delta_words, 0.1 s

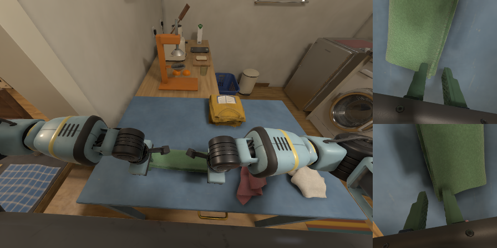R 96 494 197, 1 98 17, 10 -17 98, 24. L -150 494 224, 1 98 18, -9 18 -98, 24. Base. Head 3 48. Camera 1334, 0 74 67, 100 0 0

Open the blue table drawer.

R left 1 near 12 tipnear 3 L near 14 tipnear 3 B500500500
